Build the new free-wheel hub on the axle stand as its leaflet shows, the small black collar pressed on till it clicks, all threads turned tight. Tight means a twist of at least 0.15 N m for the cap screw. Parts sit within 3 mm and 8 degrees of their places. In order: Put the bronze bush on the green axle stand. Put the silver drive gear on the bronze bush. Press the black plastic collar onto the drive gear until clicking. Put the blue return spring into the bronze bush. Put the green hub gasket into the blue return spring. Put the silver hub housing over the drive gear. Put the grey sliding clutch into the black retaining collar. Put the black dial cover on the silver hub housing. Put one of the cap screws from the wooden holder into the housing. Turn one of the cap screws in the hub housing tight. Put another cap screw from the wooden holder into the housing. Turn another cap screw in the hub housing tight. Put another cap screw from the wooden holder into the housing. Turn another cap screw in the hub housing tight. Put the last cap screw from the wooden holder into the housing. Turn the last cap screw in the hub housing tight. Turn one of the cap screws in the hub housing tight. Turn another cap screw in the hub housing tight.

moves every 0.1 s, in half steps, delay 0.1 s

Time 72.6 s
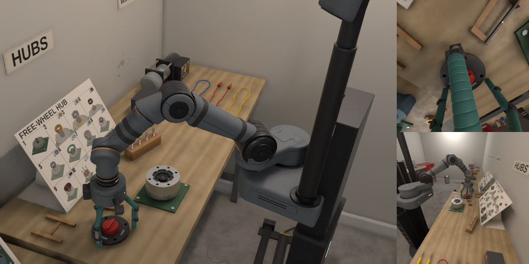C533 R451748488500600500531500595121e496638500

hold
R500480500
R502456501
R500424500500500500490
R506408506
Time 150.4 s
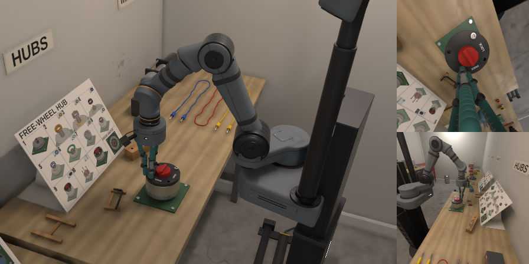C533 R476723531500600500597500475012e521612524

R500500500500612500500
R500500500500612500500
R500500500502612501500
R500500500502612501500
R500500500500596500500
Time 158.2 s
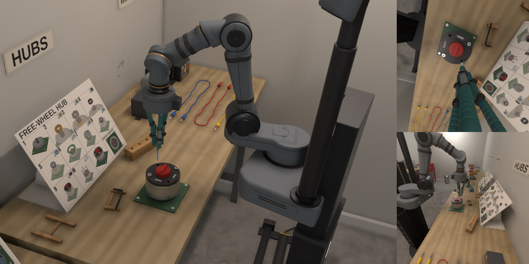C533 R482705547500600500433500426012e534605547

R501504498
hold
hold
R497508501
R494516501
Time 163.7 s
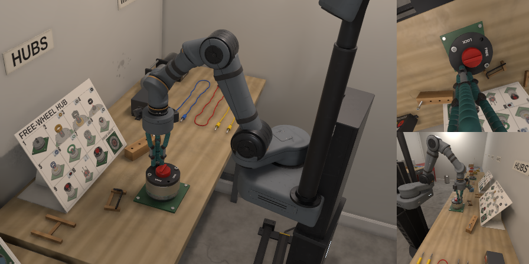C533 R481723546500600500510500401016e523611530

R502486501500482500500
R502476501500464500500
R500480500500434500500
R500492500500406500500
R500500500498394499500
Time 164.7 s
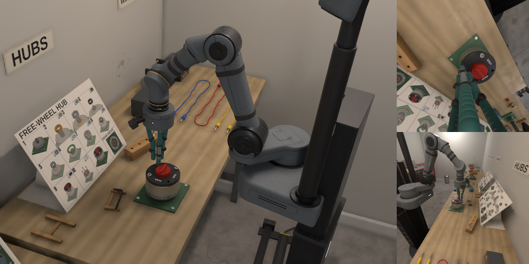C533 R481719546500600500600500492016e526609532

R499500502500392500500
R500500500498392499500
R500500500498392499500
R500500500500392500500
R500500500500392500500
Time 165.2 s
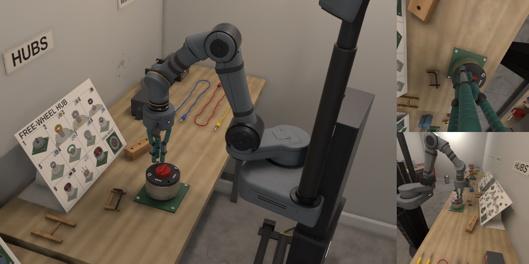C533 R481719547500600500560500580016e526608535

R500500500500390500500
R500502500498392499500
R500500500499392497500
R500500500501392498500
R500500500500392500500e502498508
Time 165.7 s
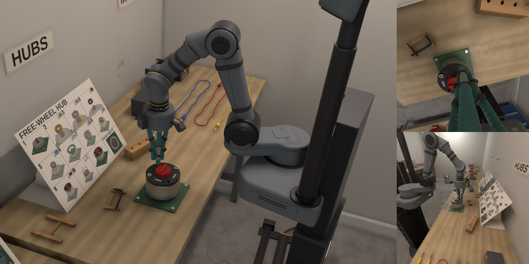C533 R481719547500600500474500597016e526607539

R500500500498390499500
R500500500498392499500
R500500500500392500500
R500500500500392500500
R500500500500392500500
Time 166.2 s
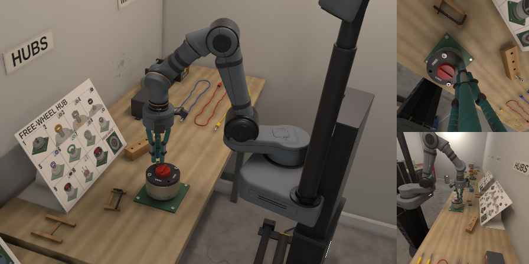C533 R481719547500600500402500519016e526607543

R500502500500396500500
R500514500498420499500
R500526500498448499500
R498520499500474500500
R498506499500496500491
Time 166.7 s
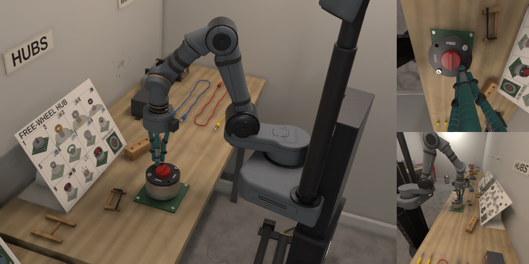C533 R481723547500600500414500449016e524608546

R500500500500516500500
R502500501499536502500
R500500500499568502500
R498500499500596500500
R498500499500606500500e496500476
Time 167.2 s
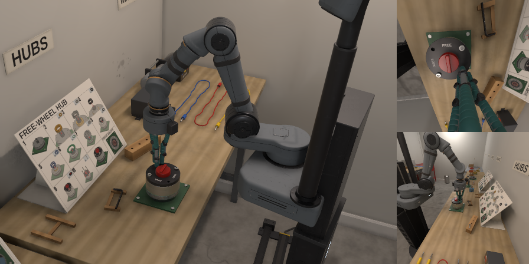C533 R481723547500600500403500474012e524608545

R498500499500608500500
R499500497500608500500
R498500499500608500500
R498500499500608500500
R498500499500610500500
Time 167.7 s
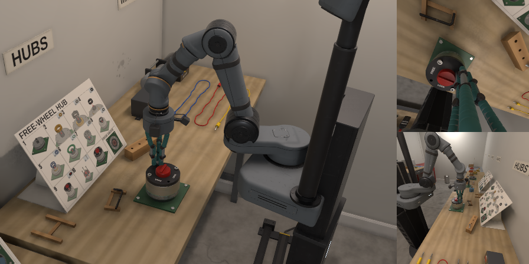C533 R481723547500600500426500567012e523608540

R499500497500608500500
R499500497500608500500
R499500497499608502500
R499500497501608503500
R499500497500610500500
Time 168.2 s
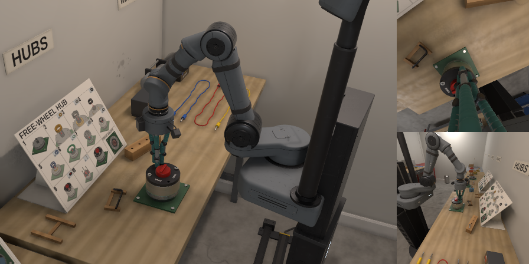C533 R481723547500600500527500596012e523609536

R499500497500610500500
R499500497500608500500
R499500497500608500500
R499500497500608500500
R499500497499608502500
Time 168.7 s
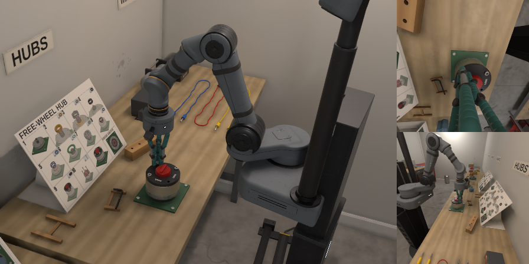C533 R481723547500600500593500537012e523609534

R499500497501610503500
R499500497500610500500
R499500497500608500500
R499500497500608500500
R499500497500608500500
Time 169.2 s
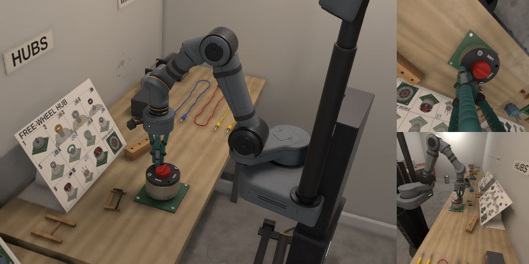C533 R481723547500600500581500441012e523610532

R499500497500608500500
R499500497500608500500
R499500497500604500500
R499500497500582500500
R499500497500552500500
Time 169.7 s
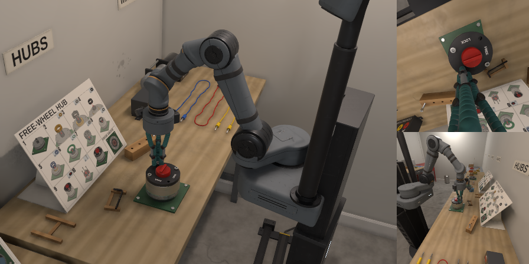C533 R481723547500600500487500401012e523612530

R499500497500526500500
hold
hold
R499500497500498500510
R499500497500498500505
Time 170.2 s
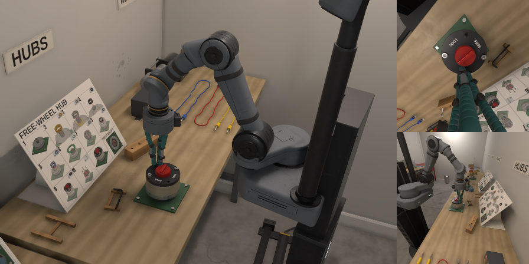C533 R481723547500600500470500405012e523612530

hold
R500500500
R500498500500496500500
R502486501500484500500
R502474501500464500500
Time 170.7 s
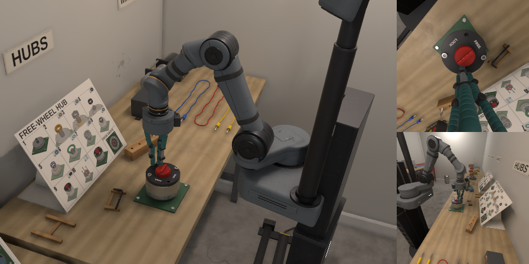C533 R481723547500600500471500404017e523612529

R500478500500434500500
R500492500500406500500
R500500500498394499500
R500502500498392499500
R500502500500392500500
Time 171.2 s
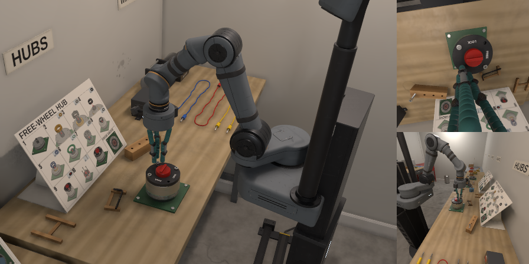C533 R481719547500600500545500411017e525609531

R500500500500390500500e501500503
R500500500500390500500
R500500500500392500500
R499500502500392500500
R499500502498392499500
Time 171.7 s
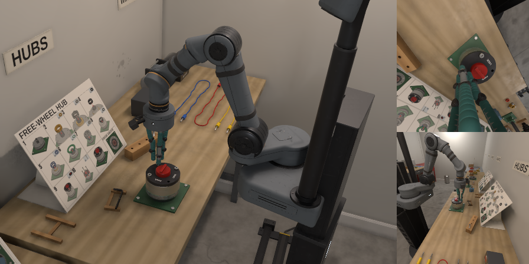C533 R481719547500600501600500492017e526609532

R500500500498392499500
R500500500500392500500
R500500500500392500500
R500500500500392500500
R500500500500392500500
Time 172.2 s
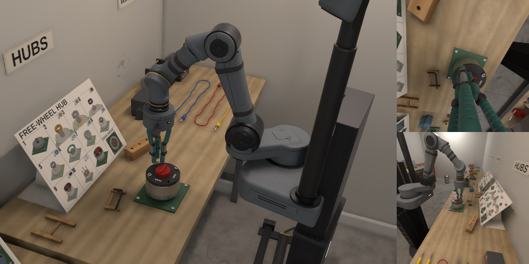C533 R481719547500600500568500573017e526608535

R501500498498392499500
R500500500499392497500
R500500500500390500500
R500500500500390500500e500498507
R500500500500392500500
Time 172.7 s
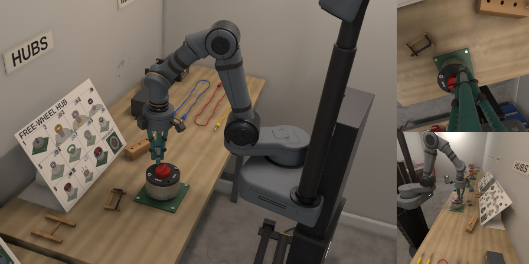C533 R481719547500600500474500597017e526607539

R498500499500392500500
R500500500498392499500
R499500502499392497500
R500500500500392500500
R500500500500392500500
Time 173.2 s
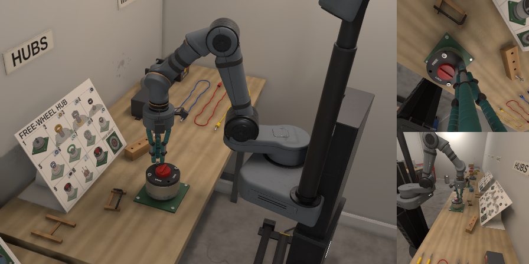C533 R481719547500600500404500529017e526607542

R500502500500396500500
R500514500500420500500
R500526500500448500500
R500520500500474500500
R500506500498494499490
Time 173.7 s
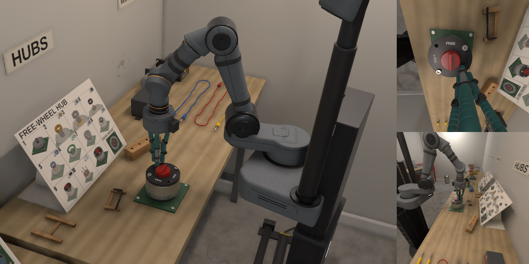C533 R481723547500600501414500450017e524608546

R500500500500516500500
R500500500500538500500
R498500499500568500500
R498500499499594502500
R498500499499606502500
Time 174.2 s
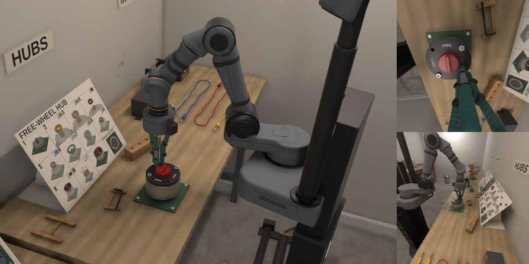C533 R481723547501600500403501474013e523608545

R498500499500610500500e499500478
R498500499500610500500
R499500497500608500500
R498500499500608500500
R498500499500608500500
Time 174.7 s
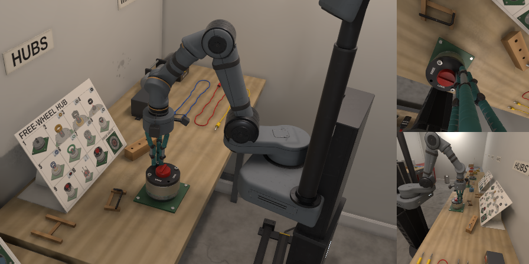C533 R481723547500600500426500567012e523608541

R499500497502610501500
R499500497502610501500
R499500497499608502500
R499500497499608502500
R499500497499608502500
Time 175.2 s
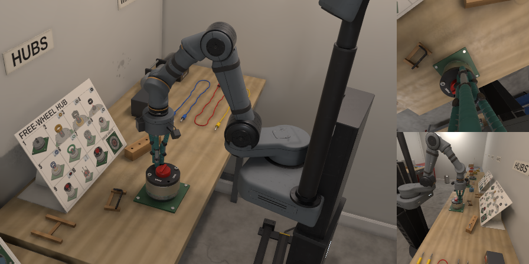C533 R481723547500600500518500598012e523609537

R499500497500608500500
R499500497500610500500
R499500497500610500500
R499500497502608501500
R499500497502608501500
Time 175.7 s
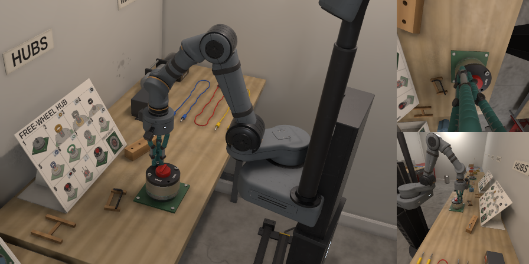C533 R481723547500600500593500536012e523609535

R499500497500608500500
R499500497499610502500
R499500497499610502500
R499500497500608500500
R499500497500608500500
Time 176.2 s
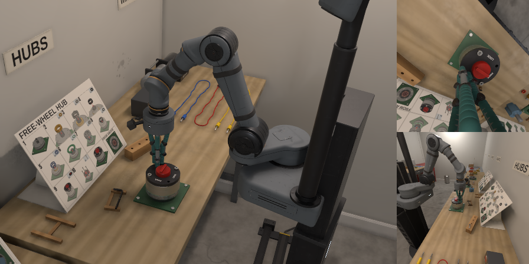C533 R481723547500600500580500440012e523610532

R499500497500610500500
R499500497500610500500
R499500497500604500500
R499500497500580500500
R499500497500552500500
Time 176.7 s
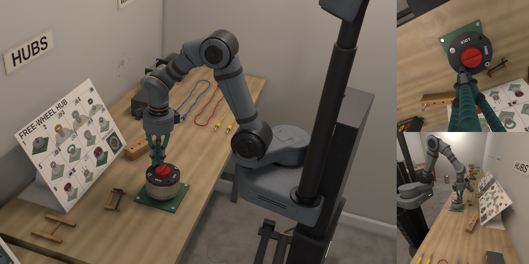C533 R481723547500600500486500401012e523612530

R499500497500526500500
hold
hold
R499500497500498500510
R499500497500498500504
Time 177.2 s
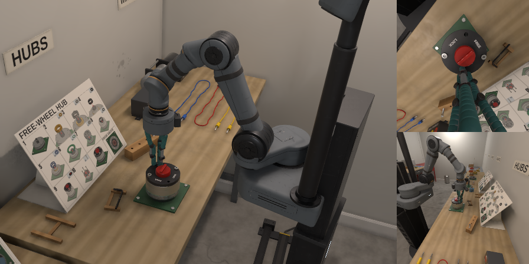C533 R481723547500600500469500405012e523612530

hold
R500500500
R500498500500498500500
R500484500500484500500
R500472500500464500500
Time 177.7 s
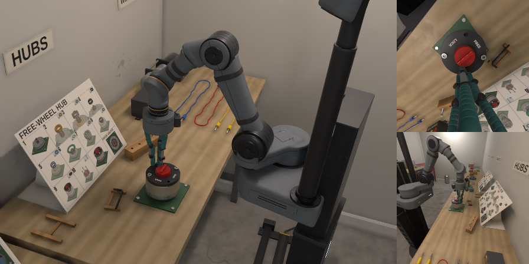C533 R481723547500600500471500404016e524611529

R502478501500432500500
R502492501500406500500
R500500500498394499500
R500502500498392499500
R500500500500390500500
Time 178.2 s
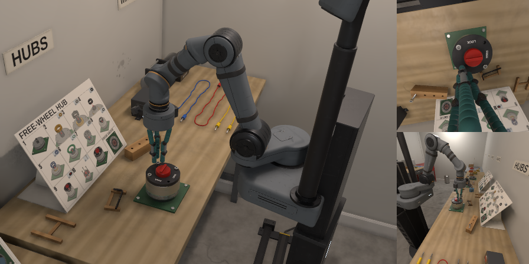C533 R481719547500600500544500410016e525610531

R499500502500390500500e500498500
R500500500500392500500
R501500498500392500500
R500500500500390500500
R499500502500390500500
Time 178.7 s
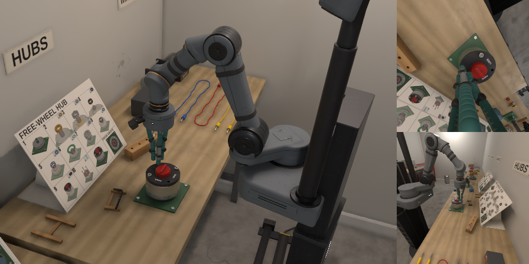C533 R481719546500600500598500480016e525609531

R499500502500392500500
R500500500500392500500
R500500500498392499500
R500500500499392497500
R500500500500392500500
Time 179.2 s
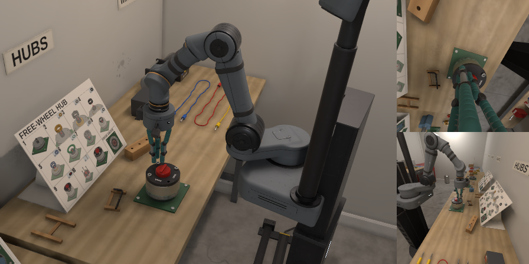C533 R481719547500600500561500579016e525608535

R500500500500392500500
R500500500500390500500
R500500500498390499500
R500500500498392499500
R500500500500392500500
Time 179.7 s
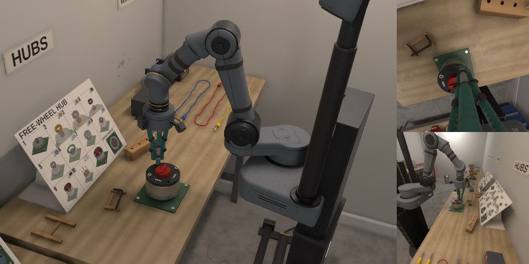C533 R481719547500600500474500597016e526607538

R500500500500392500500
R500500500500392500500
R499500502500392500500
R500500500500390500500
R500500500501390498500
